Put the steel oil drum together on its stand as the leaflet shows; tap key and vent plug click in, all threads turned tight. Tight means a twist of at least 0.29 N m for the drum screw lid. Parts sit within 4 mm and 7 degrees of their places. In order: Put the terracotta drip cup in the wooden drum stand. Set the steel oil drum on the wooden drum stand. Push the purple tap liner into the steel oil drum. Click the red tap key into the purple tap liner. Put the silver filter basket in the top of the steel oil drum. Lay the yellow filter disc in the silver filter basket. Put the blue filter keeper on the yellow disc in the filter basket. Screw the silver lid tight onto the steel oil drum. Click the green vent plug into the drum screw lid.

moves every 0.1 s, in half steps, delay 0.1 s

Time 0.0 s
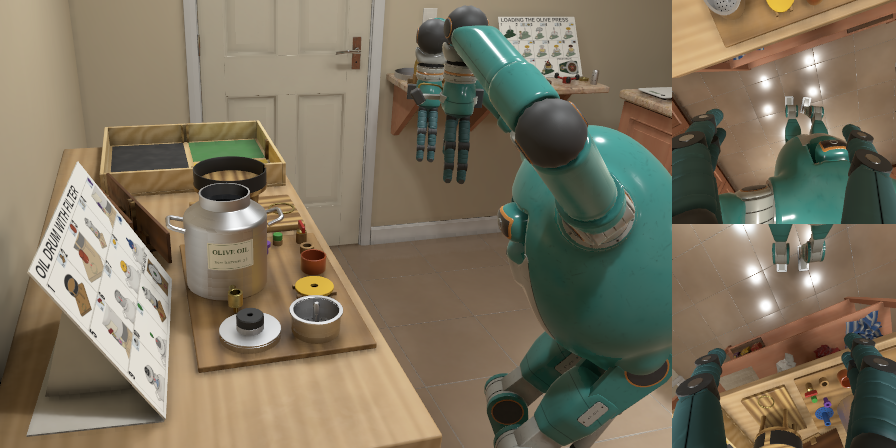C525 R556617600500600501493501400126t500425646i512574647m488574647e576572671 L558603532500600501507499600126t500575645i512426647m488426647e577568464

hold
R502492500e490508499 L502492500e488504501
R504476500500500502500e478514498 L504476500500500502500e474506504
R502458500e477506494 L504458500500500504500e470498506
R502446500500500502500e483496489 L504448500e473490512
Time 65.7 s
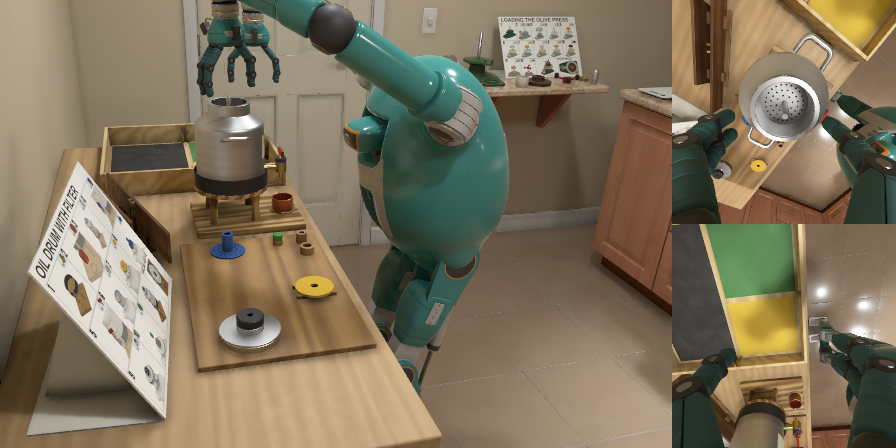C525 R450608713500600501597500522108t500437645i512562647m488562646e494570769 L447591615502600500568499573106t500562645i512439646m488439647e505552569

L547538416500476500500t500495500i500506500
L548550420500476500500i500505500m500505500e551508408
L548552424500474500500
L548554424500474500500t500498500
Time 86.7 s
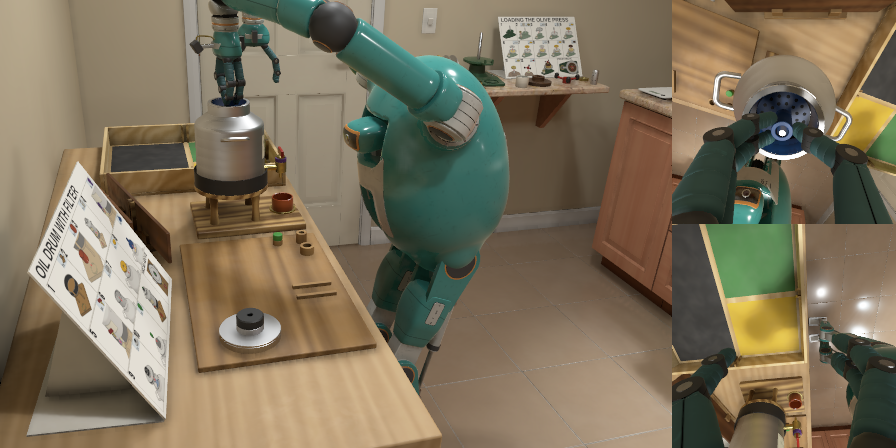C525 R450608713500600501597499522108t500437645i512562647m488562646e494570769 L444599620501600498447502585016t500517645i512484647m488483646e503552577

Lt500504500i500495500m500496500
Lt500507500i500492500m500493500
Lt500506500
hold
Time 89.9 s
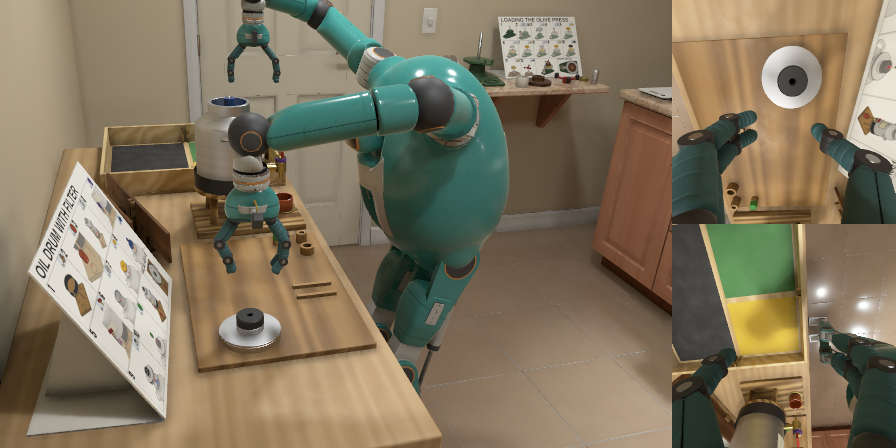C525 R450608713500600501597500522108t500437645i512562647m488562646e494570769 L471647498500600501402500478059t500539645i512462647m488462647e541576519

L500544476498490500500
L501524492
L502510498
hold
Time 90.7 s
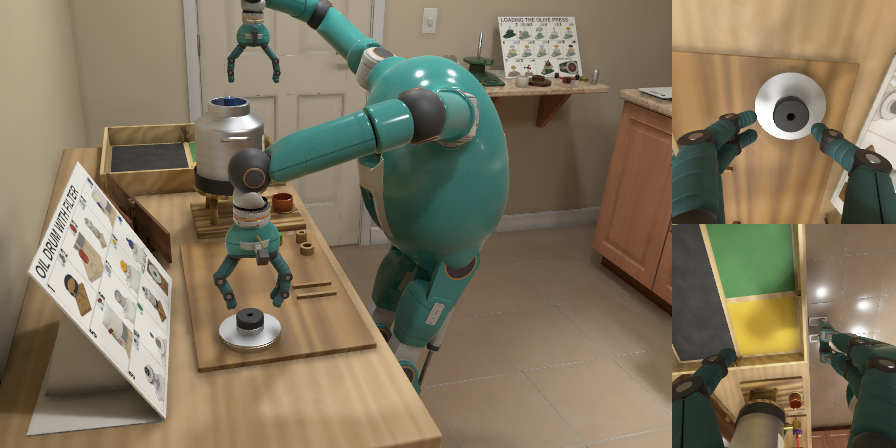C525 R450608713500600501597500522108t500437645i512562647m488562646e494570769 L471655492500600500404500472059t500539645i512462647m488462647e539579519

L490526495
L494526495t500496500i500504500m500504500
L496524496t500495500i500505500m500505500
L498518498t500495500i500505500m500505500
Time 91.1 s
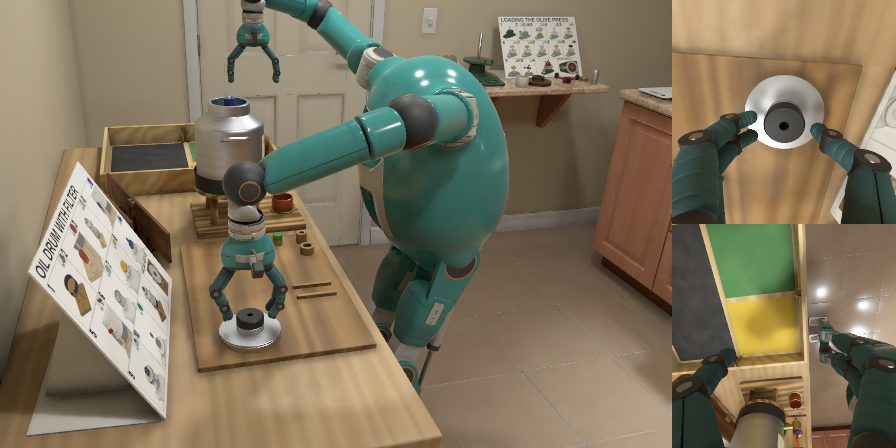C525 R450608713500600501597499522108t500437645i512562647m488562646e494570769 L470661491500600500404500472056t500537645i512464647m488464647e536582520

L500510500t500495500i500505500m500505500
L500504500t500495500i500505500m500505500
Lt500495500i500506500m500505500
Lt500495500i500506500m500505500
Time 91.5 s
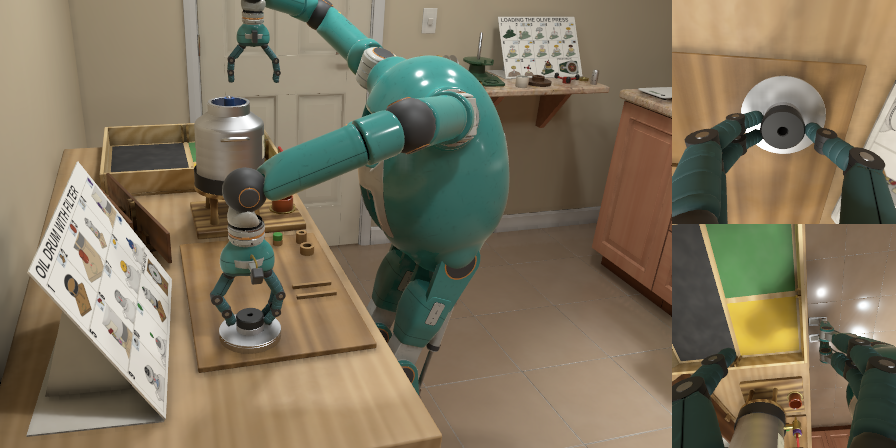C525 R450608713500600501597499522108t500437645i512562647m488562646e494570769 L470663491500600500404500472044t500531646i512470647m488470647e536583520

Lt500500499i500501500m500501500
Lt500490497i500508497m500507498
Lt500480494i500516495m500515496
Lt500472490i500521493m500521494
L500494500500498500500
L500470500500494500500t500473490i500522493m500520494
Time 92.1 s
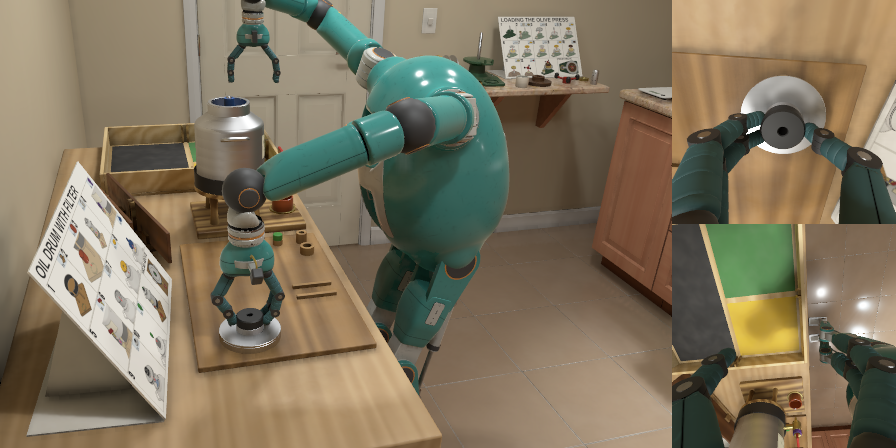C525 R450608713500600501597499522108t500437645i512562647m488562646e494570769 L470663491500600500404500472039t500528645i512472646m488473646e536583520

L500440504500490500500
L497416514500484500500
L496402524500478500500
L493396537500472500500
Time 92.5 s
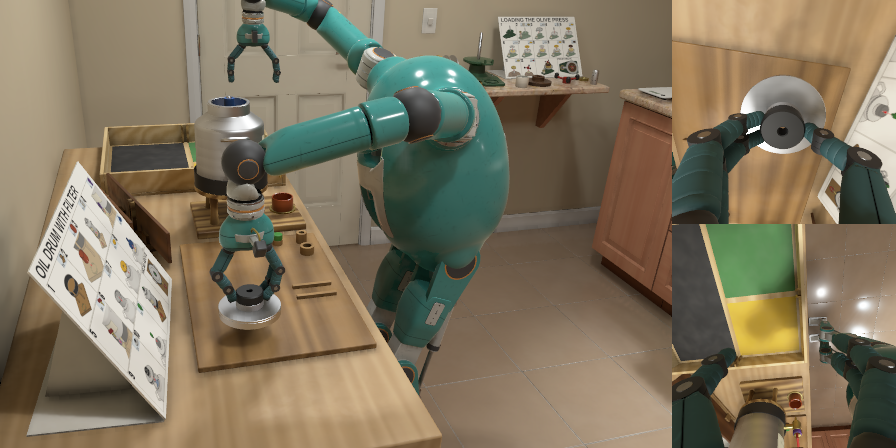C525 R450608713500600501597500522108t500437645i512562647m488562646e494570769 L469648493500600500407500463039t500528645i512472646m488473646e538579520

L492402549500472500500e507452513
L489410561500472500500e505450518
L486416569500470500500e497456518
L484424578500468498500
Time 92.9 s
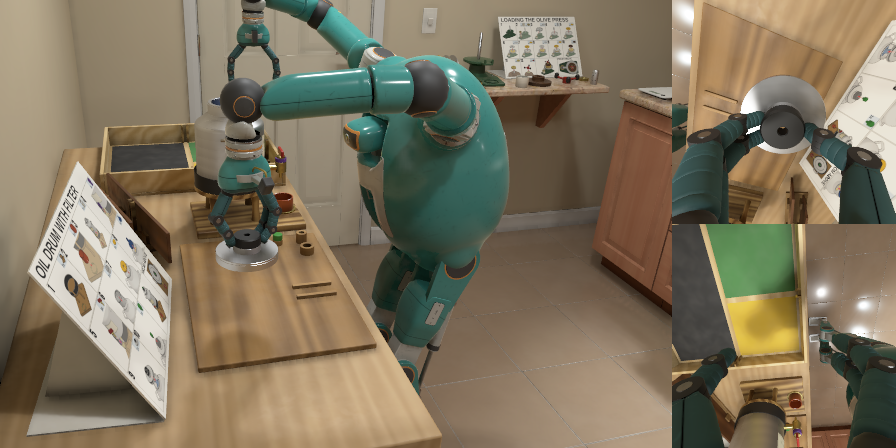C525 R450608713500600501597499522108t500437645i512562647m488562646e494570769 L467628505499600500417499444039t500528645i512472646m488473646e540568523

L483428582500468498500
L483434586500468500500
L483440590500468500500
L483446594500468500500
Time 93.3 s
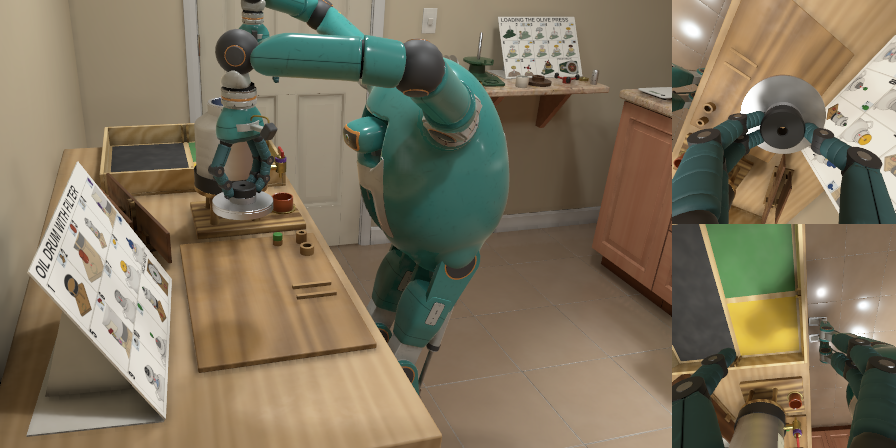C525 R450608713500600501597499522108t500437645i512562647m488562646e494570769 L463611525500600500436499423039t500528645i512472646m488473646e538559528

L482450596500468500500
L480454598500466500500
L480456600502466500500e471464542
L480458598502468500500e470464547
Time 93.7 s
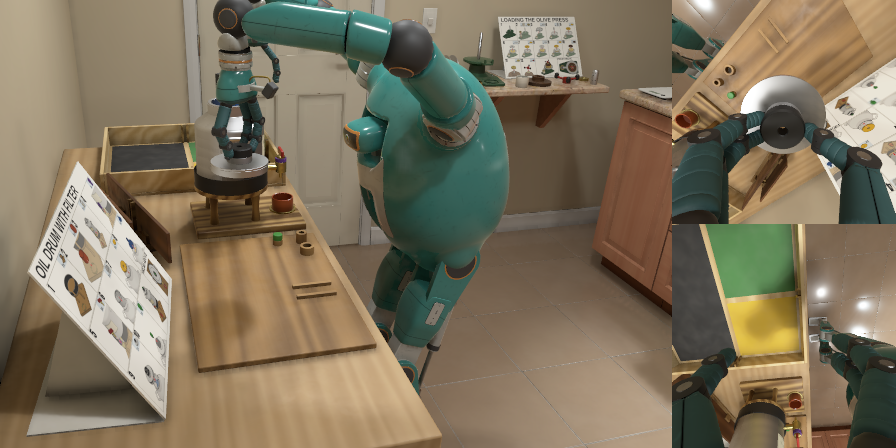C525 R450608713500600501597499522108t500437645i512562647m488562646e494570769 L459602544500600500454499411039t500528645i512472646m488473646e534554534

L480460600500468500500e470468549
L480464600500466500500e466470553
L480464600500468500500e467470559
L480466602500468500500
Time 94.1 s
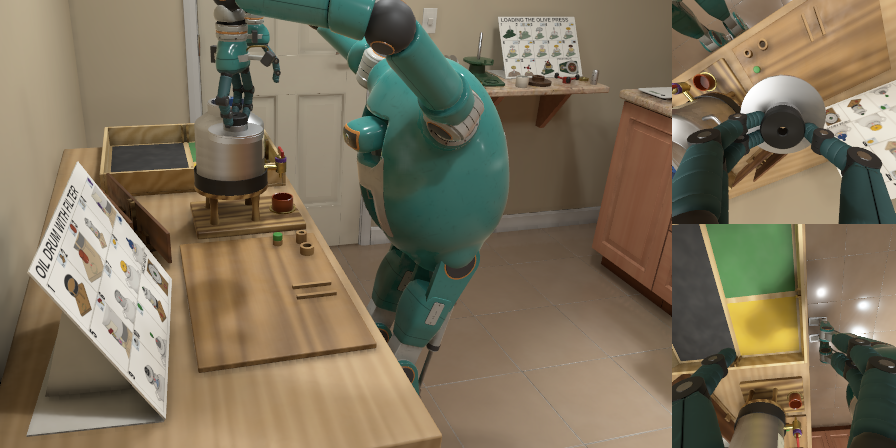C525 R450608713500600501597500522108t500437645i512562647m488562646e494570769 L454592569500600500480500402039t500528645i512472646m488473646e525545548

L480468602500468500500
L478466604500470500500
L478468604500470500500
L480472604500470502500
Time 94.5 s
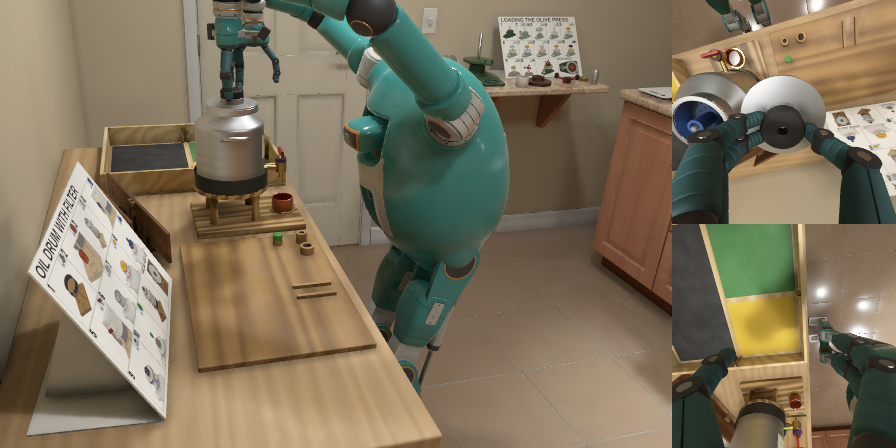C525 R450608713500600501597499522108t500437645i512562647m488562646e494570769 L450586589500600500500500400039t500528645i512472646m488473646e519541560

L480476602500472502500
L480482602502474500500
L481492594502478500500
L485510567500482500500
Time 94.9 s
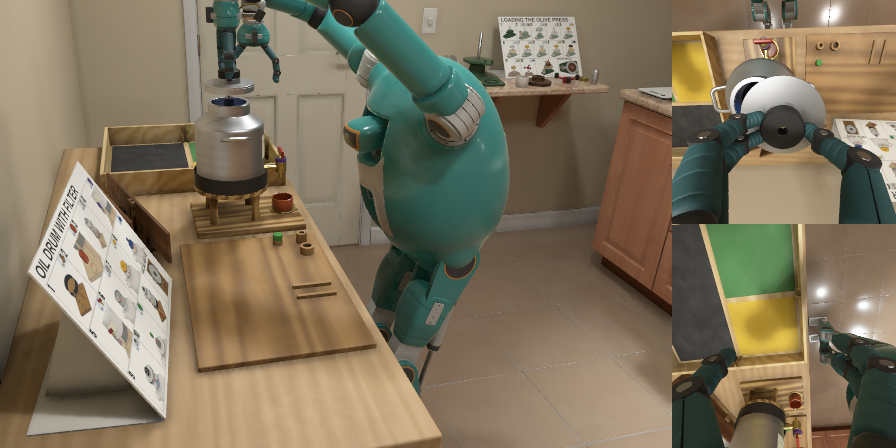C525 R450608713500600501597499522108t500437645i512562647m488562646e494570769 L446582612500600500521500402039t500528645i512472646m488473646e512540578

L491520539500488502500
L497516514
L500506502
L500502500500500500500
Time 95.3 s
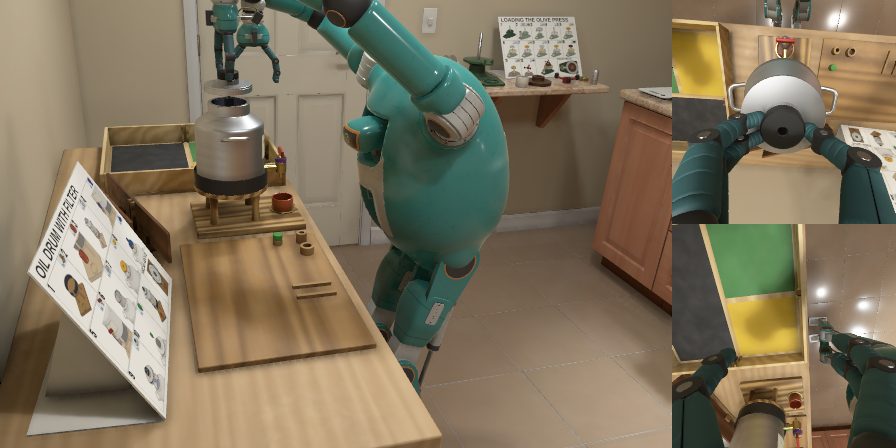C525 R450608713500600501597499522108t500437645i512562647m488562646e494570769 L444585619500600500528500404039t500528645i512472646m488473646e509542585

hold
hold
hold
hold
L500500498
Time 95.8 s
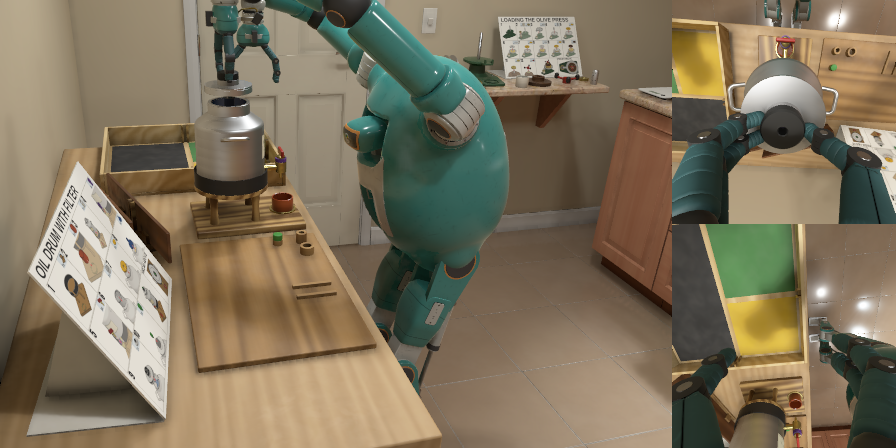C525 R450608713500600501597499522108t500437645i512562647m488562646e494570769 L444585619500600500528500404039t500528645i512472646m488473646e509542585

L502504498500500498500
L504508498
L502510500
L500510500
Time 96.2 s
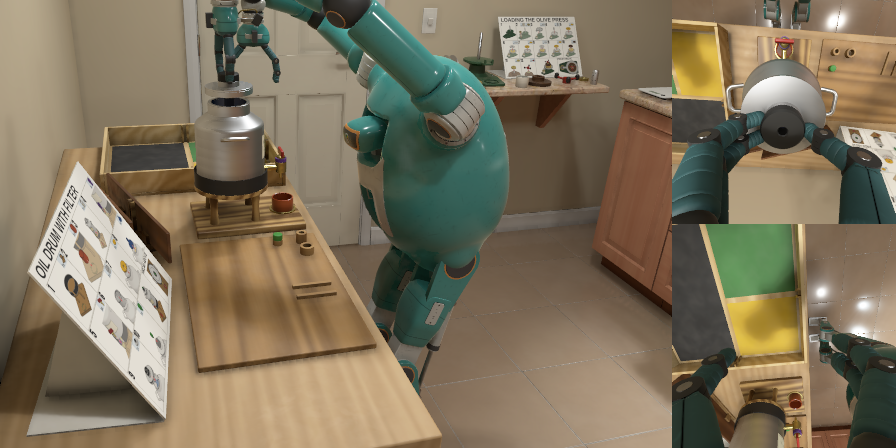C525 R450608713500600501597499522108t500437645i512562647m488562646e494570769 L445586619501600500528500404039t500528645i512472646m488473646e509542585

L500510500
L502508500
L500508500
L500510500
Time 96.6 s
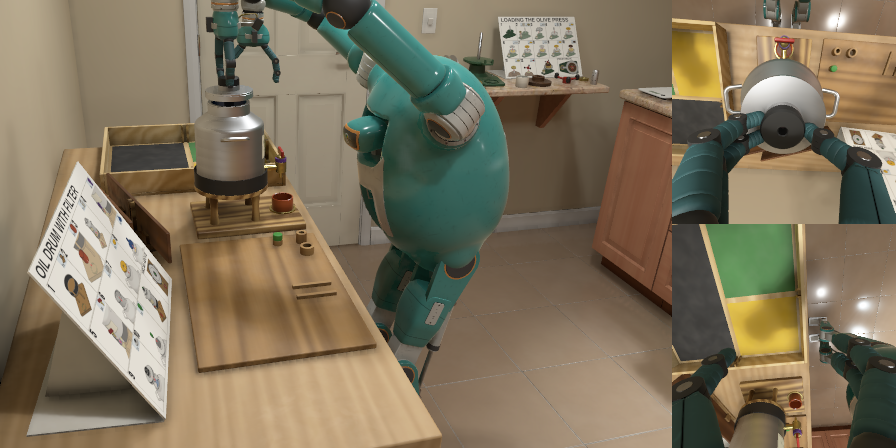C525 R450608713500600501597499522108t500437645i512562647m488562646e494570769 L445588619501600500528500404039t500528645i512472646m488473646e509542584

L500510500
L500508500e502498500
L500508500e502498500
L500510500
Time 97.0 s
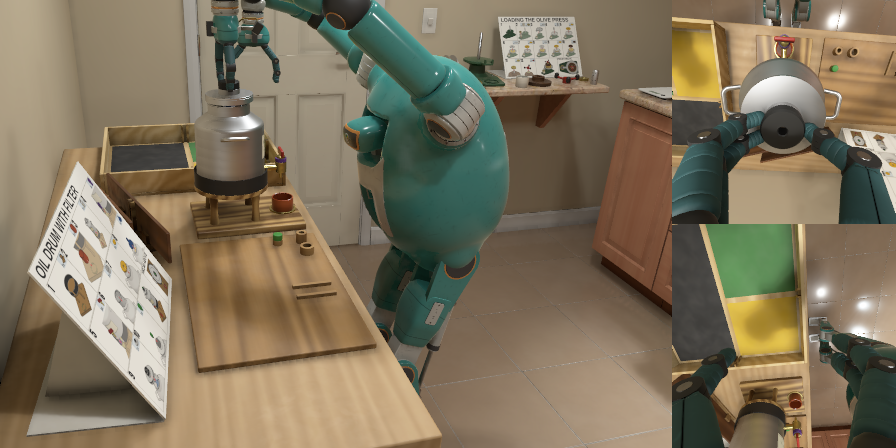C525 R450608713500600501597499522108t500437645i512562647m488562646e494570769 L445591619501600500528500404039t500528645i512472646m488473646e509542583

L500508500
R500500500 L500498500
hold
hold
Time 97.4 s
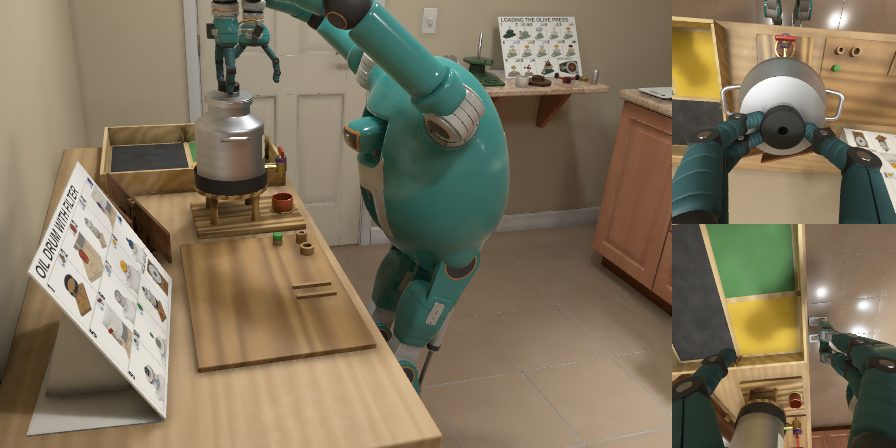C525 R450608713500600501597499522108t500437645i512562647m488562646e494570769 L444591619500600500528500404039t500528645i512472646m488473646e509542583

hold
hold
hold
L500500500502526498500
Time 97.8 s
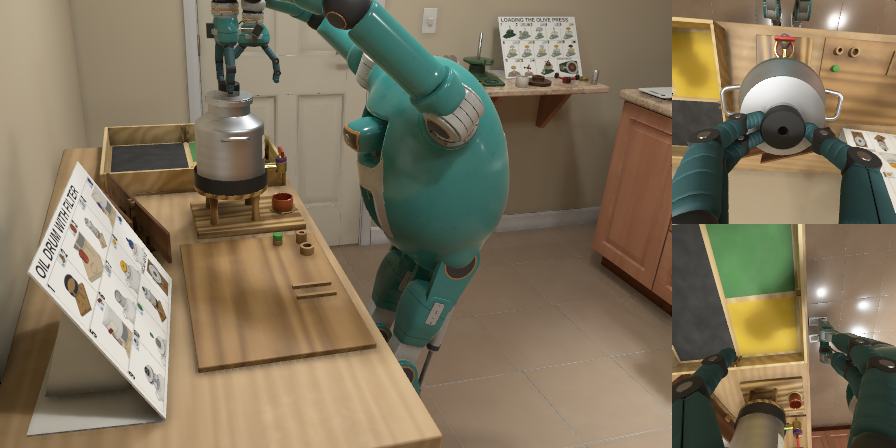C525 R450608713500600501597500522108t500437645i512562647m488562646e494570769 L445591619500600500528500404038t500528645i512472646m488473646e509542583

L498500500502554498500
L498500500502576500500
L498500500500592500500
L498500500500600500500
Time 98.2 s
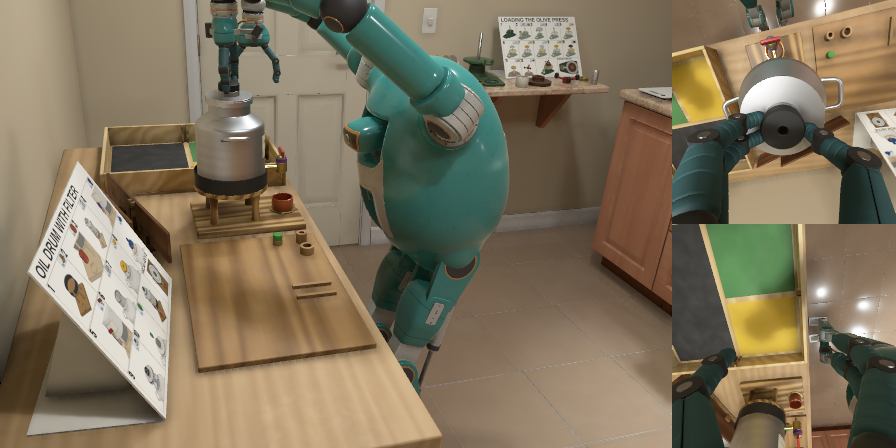C525 R450608713500600501597499522108t500437645i512562647m488562646e494570769 L444591619501600501493501400038t500528645i512472646m488473646e508544582

L498500500502600500500
L500500500502602500500
L498500502502602500500
L498500502502600500500
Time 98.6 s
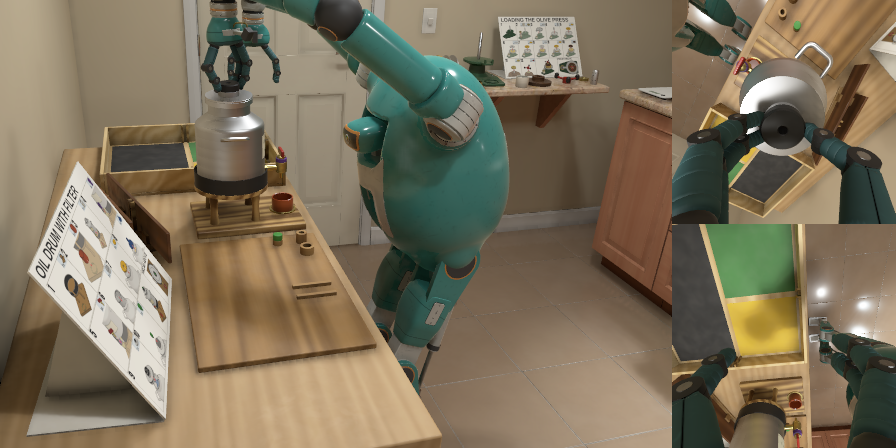C525 R450608713500600501597499522108t500437645i512562647m488562646e494570769 L444591619501600500426501432038t500528645i512472646m488473646e505548580

L500502502502602500500e492510497
L500500502500602500500
L500500502500602500500
L500502502502602500500
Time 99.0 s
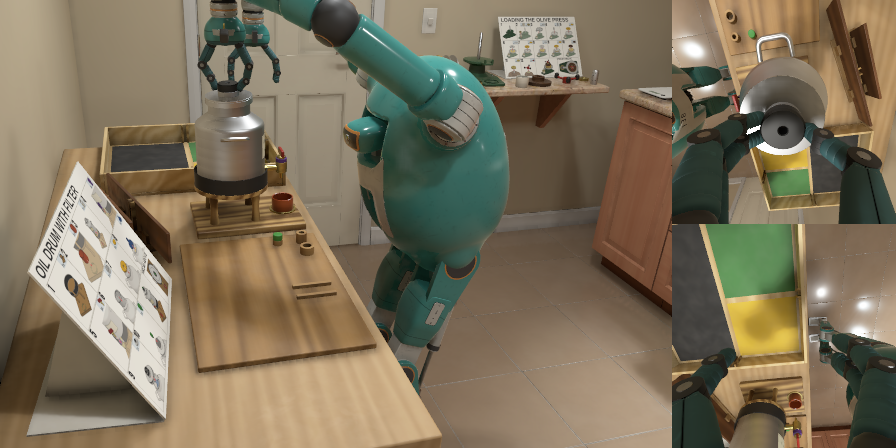C525 R450608713500600501597500522108t500437645i512562647m488562646e494570769 L444591620501600500400501502038t500528645i512472646m488473646e504550579

L502502502502600500500
L502502502502602500500
L500502502502602500500
L500502500502602500500
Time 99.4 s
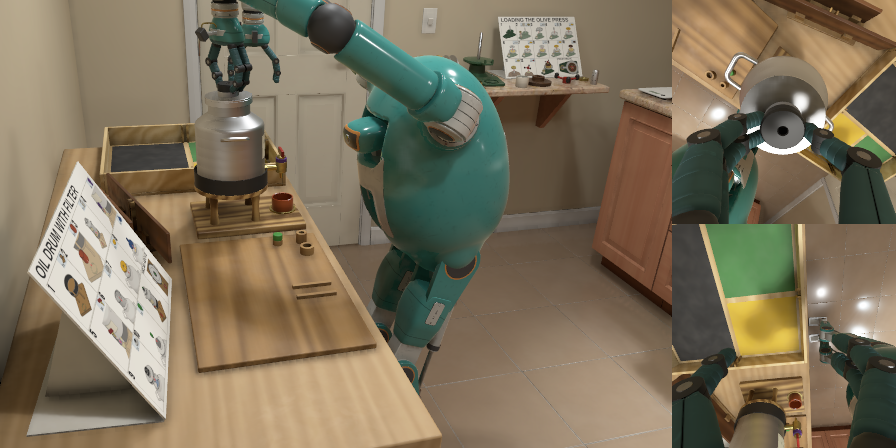C525 R450608713500600501597499522108t500437645i512562647m488562646e494570769 L444592620501600501436500577038t500528645i512472646m488473646e501554577

L502502500500602500500e496504498
L502502500500602500500
L502500502502602500500
L502500500502602498500e498502500
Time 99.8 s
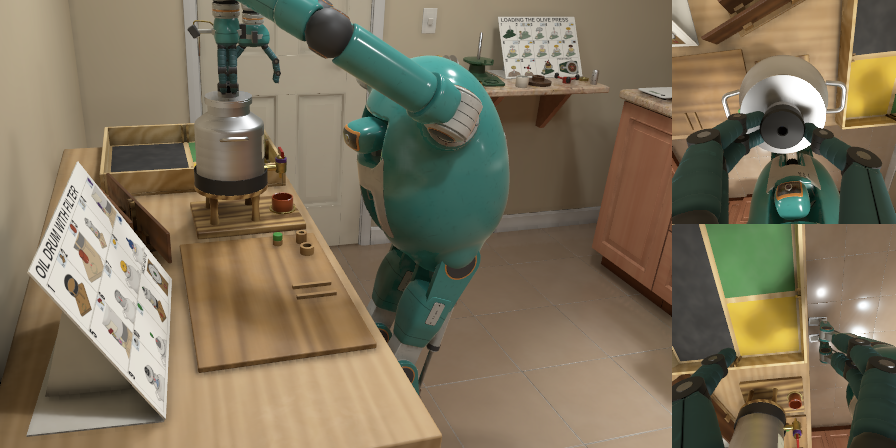C525 R450608713500600501597499522108t500437645i512562647m488562646e494570769 L445592620501600500498500600038t500527645i512471646m488473646e501555576

L502500500500602498500
L502500502500600500500e498502500
L502500500502602500500e502498498
L502500500502604498500e504496500
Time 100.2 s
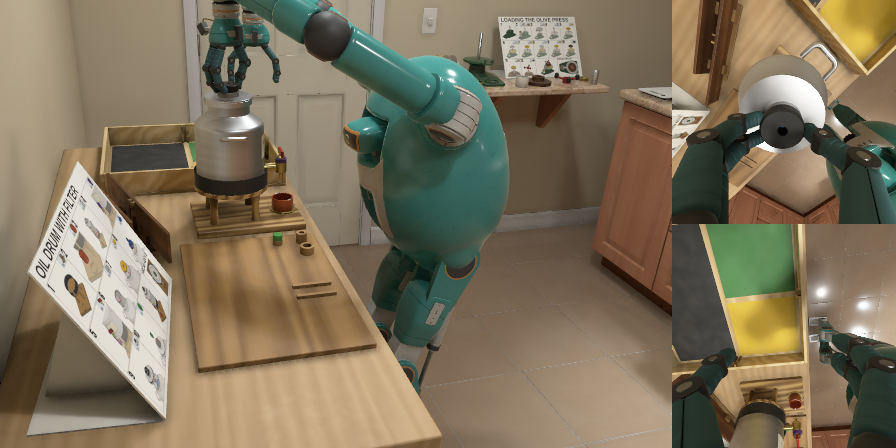C525 R450608713500600501597499522108t500437645i512562647m488562646e494570769 L445592620501600500574499567038t500527645i512471646m488473646e501556575

L502500498500602498500
L502500498500602500500
L502500498502600500500
L502500498502584498500
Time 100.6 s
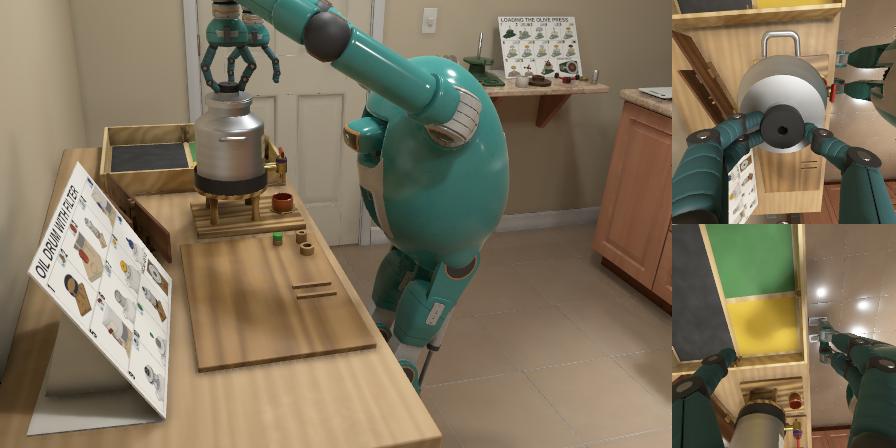C525 R450608713500600501597499522108t500437645i512562647m488562646e494570769 L445592620501600500600499507038t500527645i512471646m488473646e500557575

L502500498500566498500t500481494i500517496m500516496
L502500498500540500500t500493498i500506499m500506499
L502500498500516500500t500501500i500499500m500499500
Lt500502500i500498500m500498500
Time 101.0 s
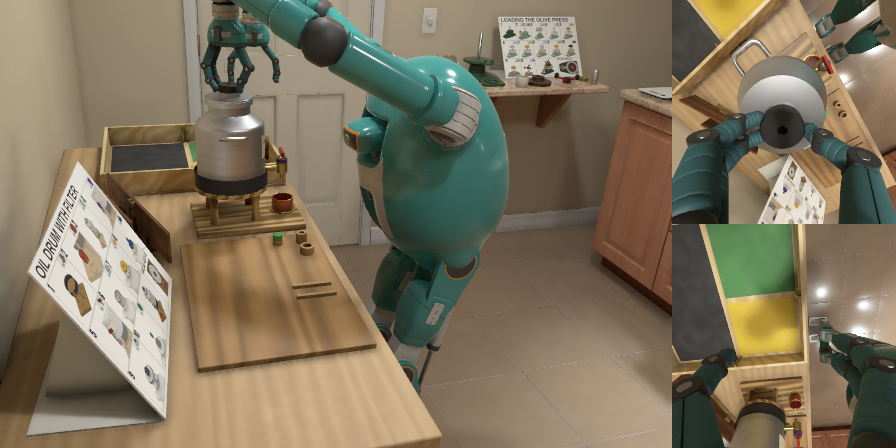C525 R450608713500600501597499522108t500437645i512562647m488562646e494570769 L445592619501600501591500458039t500528645i512471646m488472647e499559575

Lt500503500i500498500m500497500
Lt500504500i500497500m500497500
Lt500506501i500495500m500494500
Lt500506501i500495500
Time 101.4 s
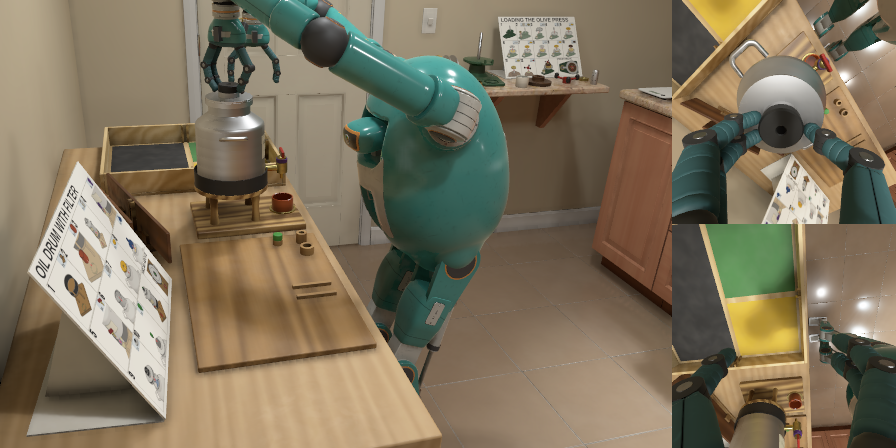C525 R450608713500600501597499522108t500437645i512562647m488562646e494570769 L445592619501600500590499457046t500531645i512467647m488469647e499559575

Li500498500m500497500
Lt500502500
L500500500500494500500
L500500500500474500500
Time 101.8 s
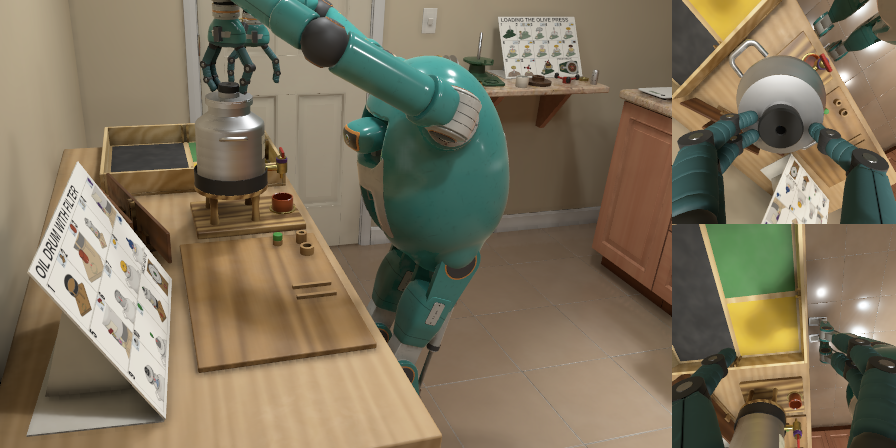C525 R450608713500600501597499522108t500437645i512562647m488562646e494570769 L445592619501600500590499457055t500536646i512463647m488464647e499559575

L500500500500452500500e506488502
L500500502498426500500
L502500504498406500500
L500502504498396500500
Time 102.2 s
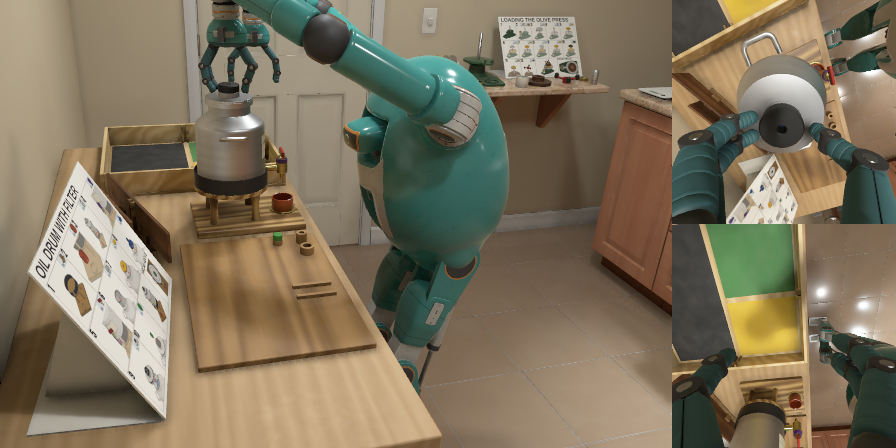C525 R450608713500600501597500522108t500437645i512562647m488562646e494570769 L445592619501600500600499491056t500537646i512464647m488464647e500557575

L500500502498394500500
L500500502498394500500
R500500500 L500498502500394502500
L498500502498394502500e510482505
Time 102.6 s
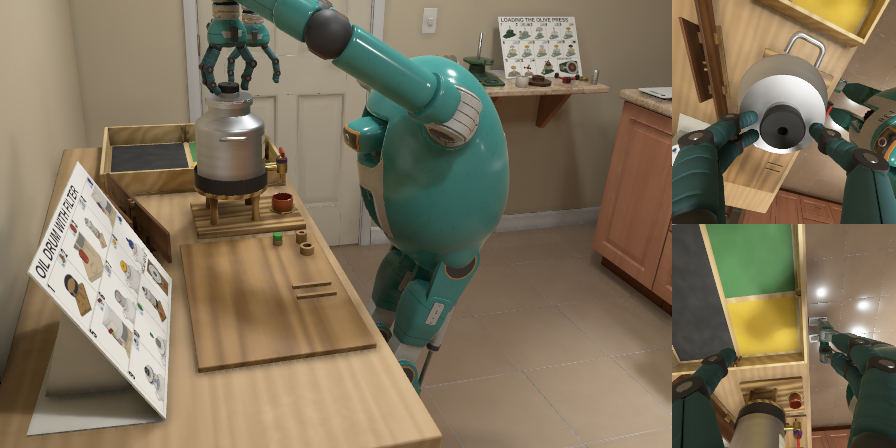C525 R450608713500600501597499522108t500437645i512562647m488562646e494570769 L445592620501600500570499572056t500537646i512464647m488464647e501555576

L498500502498394500500
L498500502498394500500
L498500502498394500500
L498500500498394500500
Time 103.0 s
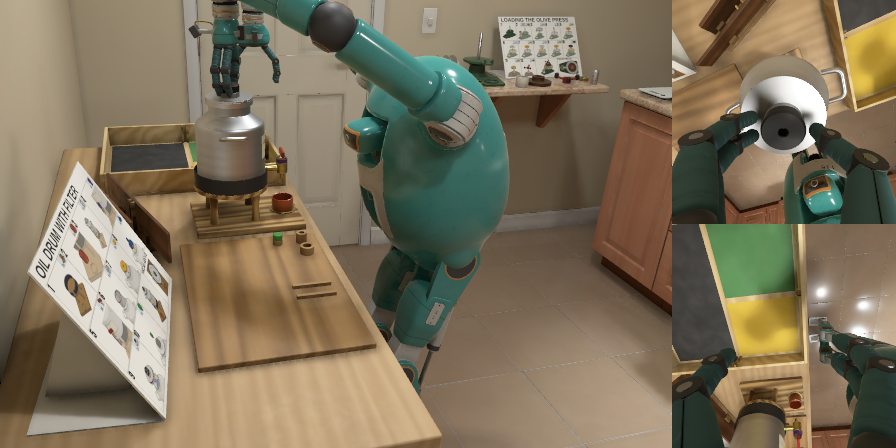C525 R450608713500600501597499522108t500437645i512562647m488562646e494570769 L445592620501600500497500600056t500537646i512464647m488464647e503551578

L498500500500394502500
L496500498498394502500e511482509
L498500498498392500500
L498498500498394500500
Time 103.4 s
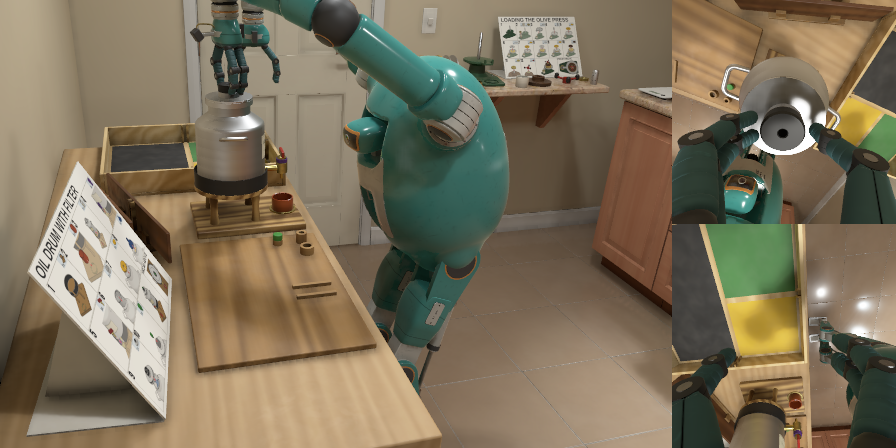C525 R450608713500600501597500522108t500437645i512562647m488562646e494570769 L444592620501600500426501568056t500537646i512464647m488464647e505548580

L498500498498394500500
L498500498500394500500
L500500496498396500500t500496500i500503500m500504500
L500500496498410500500t500495500i500505500m500505500e511484511
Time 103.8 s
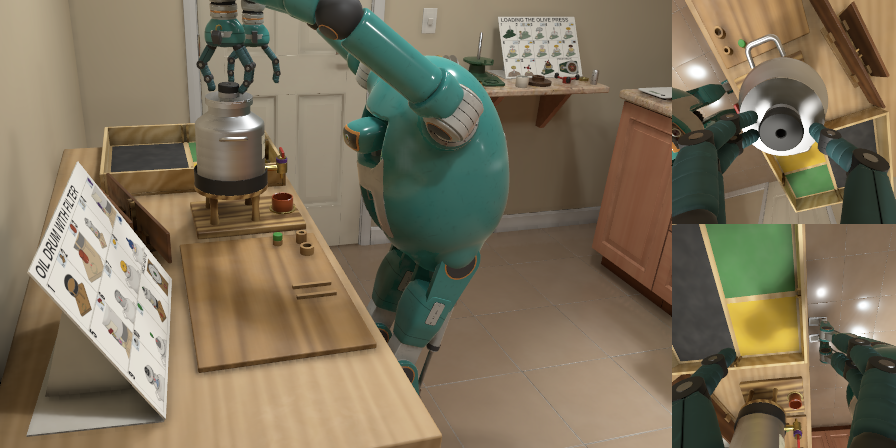C525 R450608713500600501597499522108t500437645i512562647m488562646e494570769 L444592620501600500400501504056t500537646i512464647m488464647e506546581

L500500500498430500500t500495500i500505500m500505500
L502500500500458500500t500495500i500505500m500501500
Lt500495500i500505500
Lt500494500i500505500
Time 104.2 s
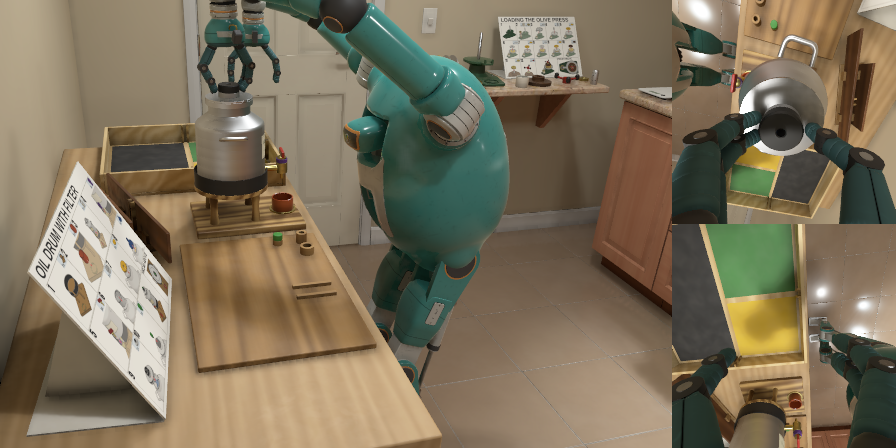C525 R450608713500600501597499522108t500437645i512562647m488562646e494570769 L444592620501600500412502452045t500530646i512469647m488468647e508544583

Lt500494500i500499500
Lt500495499i500504499m500505499
Lt500485495i500513497m500513497
Lt500477491i500521494m500520495
Lt500482493i500516496m500515496
Lt500481493i500517496m500516496
Lt500479492i500519495m500518496
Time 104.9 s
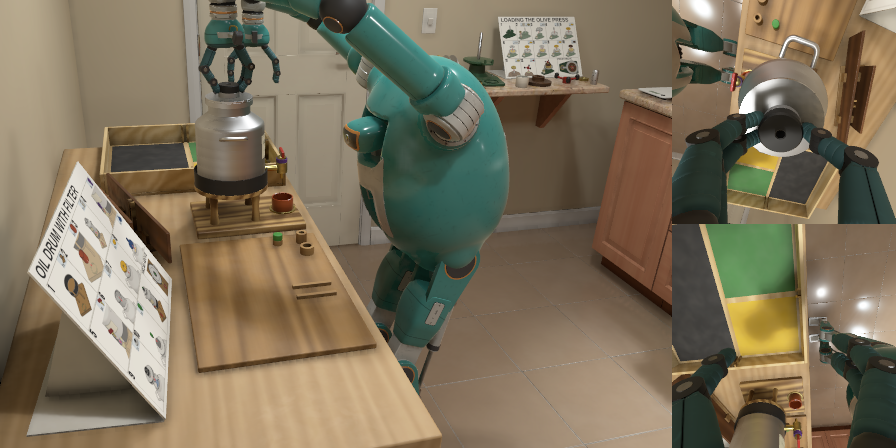C525 R450608713500600501597499522108t500437645i512562647m488562646e494570769 L444593619501600500412502453039t500526645i512471646m488470646e508544583

Lt500476490i500521494m500519495
L500498500500502500500t500481493i500517496m500515496
L500498502500522500500t500478492i500518495m500517496
L500498502500550502500t500481494i500516496m500515497
L500498502502578500500
L500500502502596500500t500481493
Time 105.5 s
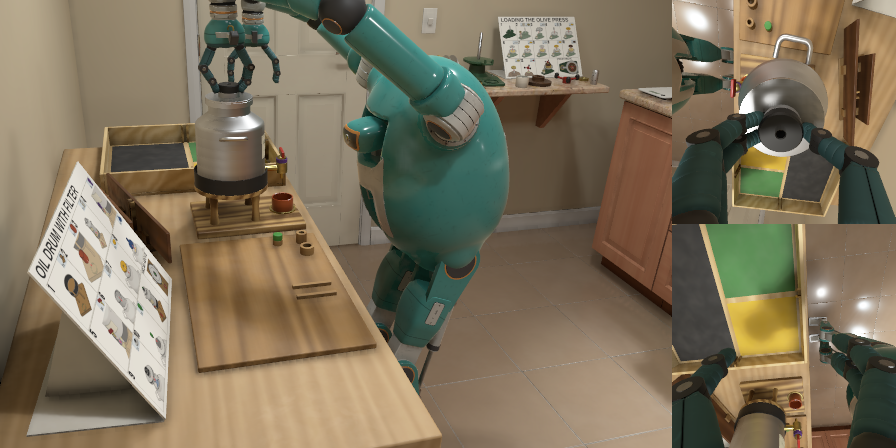C525 R450608713500600501597499522108t500437645i512562647m488562646e494570769 L444593620501600500405501470039t500526645i512471646m488470646e507545582

L500500504502604500500
L502500502502606500500
L502500502500606500500t500479493i500517496m500516496e494508496
L504498502500606500500t500476491i500519495m500518495
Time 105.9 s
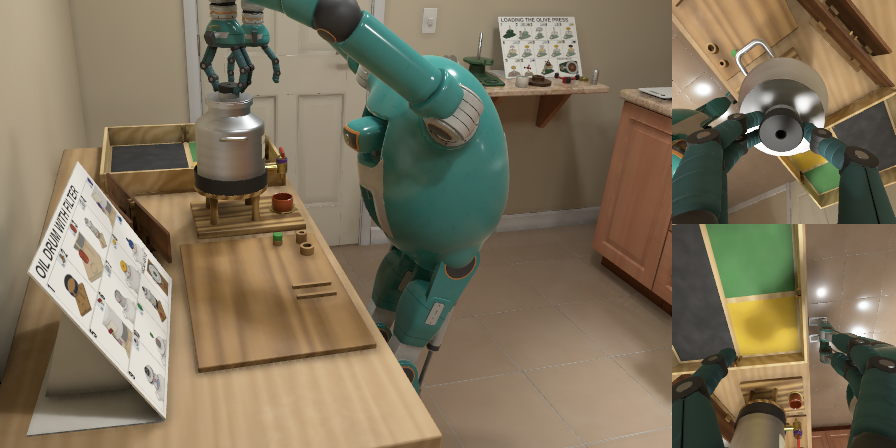C525 R450608713500600501597499522108t500437645i512562647m488562646e494570769 L444593620501600501415501552039t500527645i512471646m488470647e505549580

L504498502502606500500t500477491m500517495
L504500500502606500500
L504500498502606500500t500474490i500521494m500520495
L506500498502606500500t500473488i500522493m500520494
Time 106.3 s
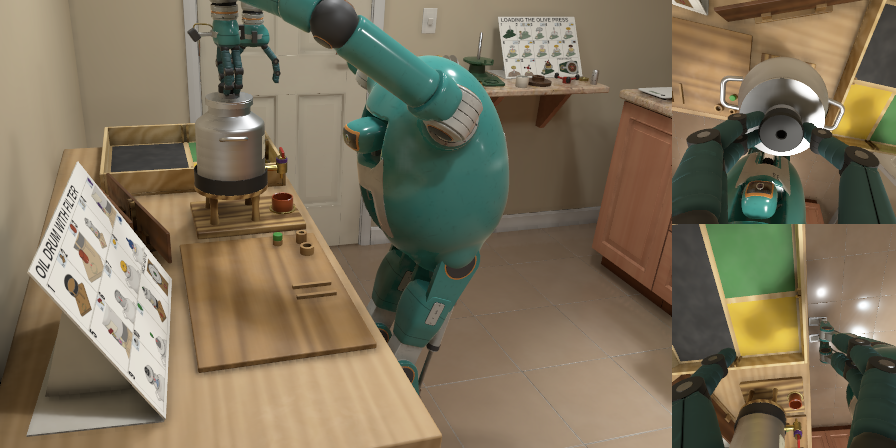C525 R450608713500600501597499522108t500437645i512562647m488562646e494570769 L444593621501600500468500595038t500527645i512472646m488471646e503551578

L504500498502606498500e495512492
L504500498502606498500
L504500498502606500500
L502500496502606500500
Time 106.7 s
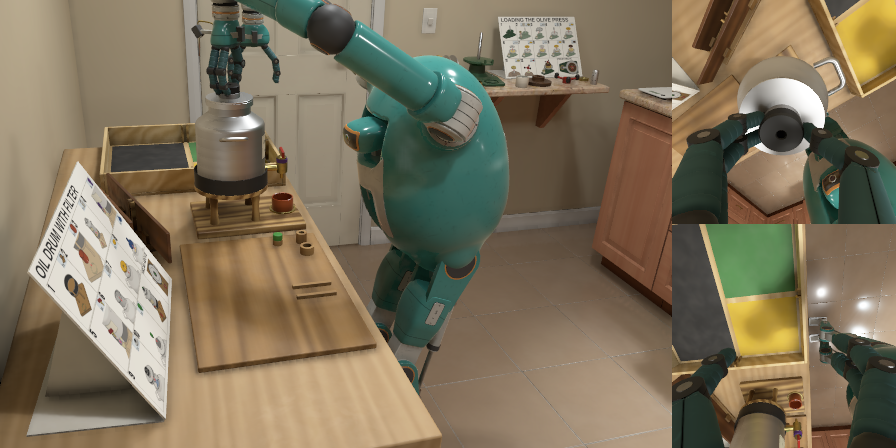C525 R450608713500600501597500522108t500437645i512562647m488562646e494570769 L445593620501600500546499589038t500526645i512472646m488471646e502554577

L502500496502606498500
L502500496502606498500e496508496
L502500496502606500500
L500500494502604500500
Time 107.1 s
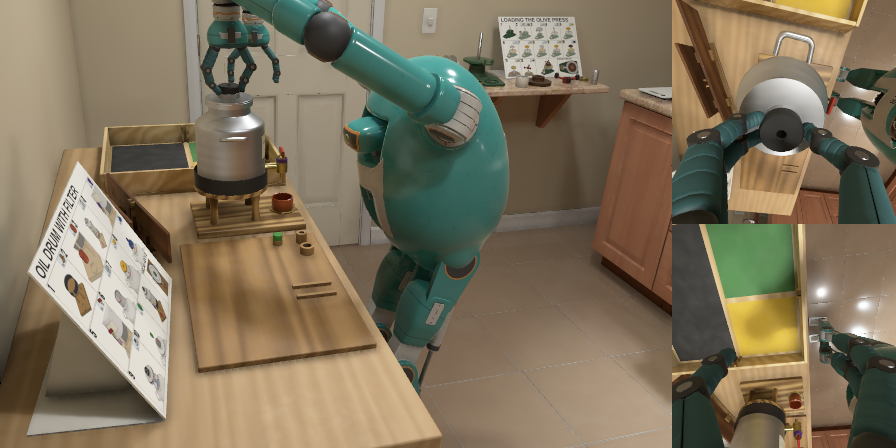C525 R450608713500600501597499522108t500437645i512562647m488562646e494570769 L445593620501600500596499529038t500526645i512472646m488471646e500556575

L500500494502590498500
L500500496500572498500t500478492i500517496m500516496
L500500498500544498500t500491498i500507499m500506499
L500500498500518498500t500501500i500499500m500499500
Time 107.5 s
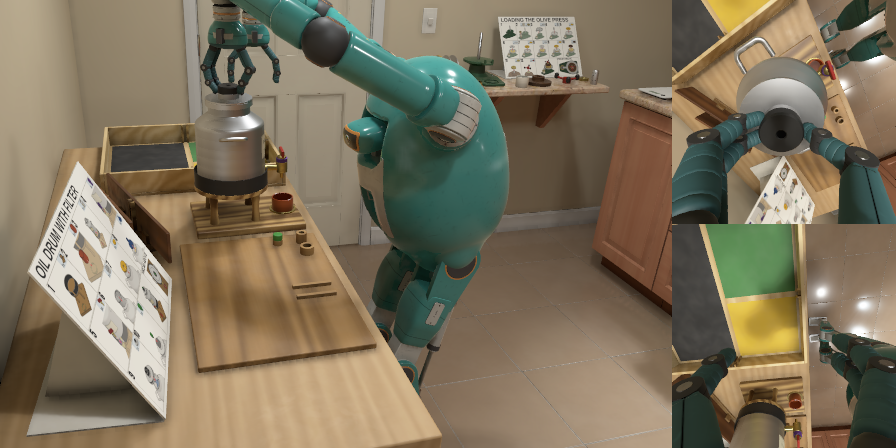C525 R450608713500600501597500522108t500437645i512562647m488562646e494571769 L445593620500600501591500459038t500527645i512471646m488471646e499559574

Lt500502500i500498500m500498500
Lt500503500i500497500m500497500
Lt500504500i500497500m500497500
Lt500508500i500494500m500494500
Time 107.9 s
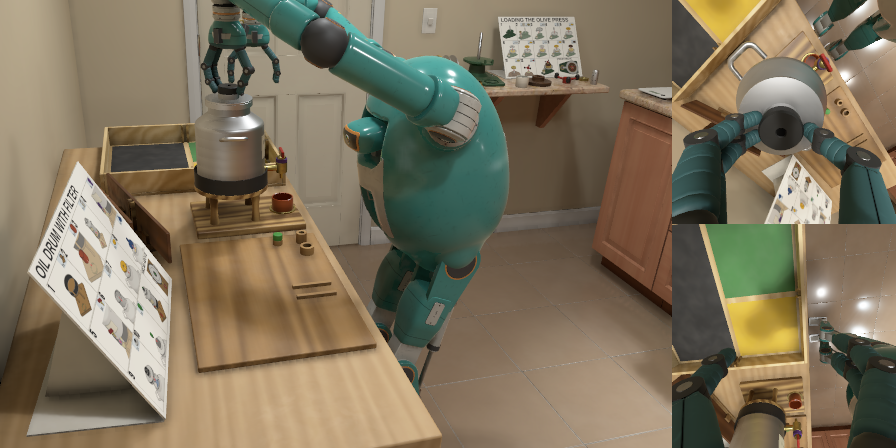C525 R450608713500600501597499522108t500437645i512562647m488562646e494571769 L445593619501600501590500456044t500529646i512468647m488468647e499559574

L500500500i500494500m500497500
Li500497500
Li500501500
L500500500500496500500
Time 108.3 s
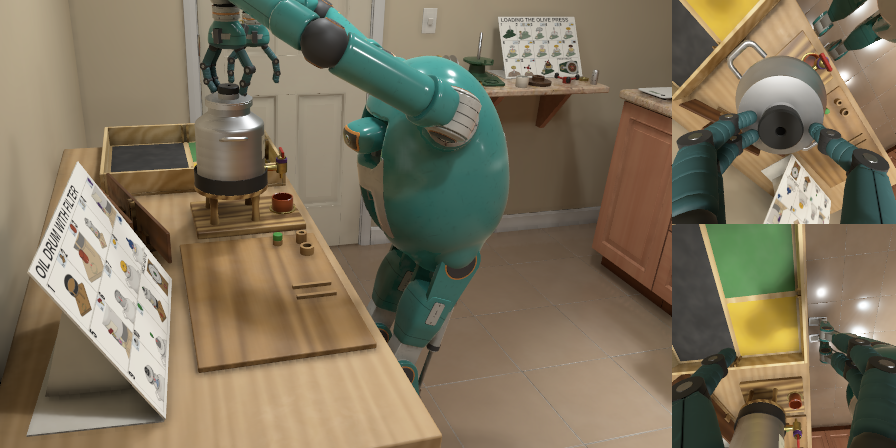C525 R450608713500600501597499522108t500437645i512562647m488562646e494571769 L445593619501600500590499456056t500537646i512463647m488464646e499559574

L500500500500478500500i500501500
L500500502498456500500
L502500502498432500500
L502500502500410500500
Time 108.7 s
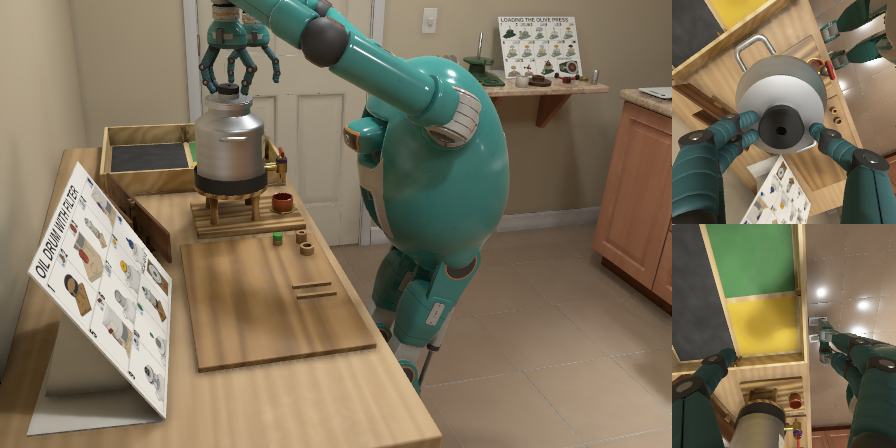C525 R450608713500600501597499522108t500437645i512562647m488562646e494571769 L445593619501600500599499486056t500537646i512464647m488464646e499559575

L500498502500400500500e510482503
L500498504498398500500
L500500504498398502500
L498502502498398502500
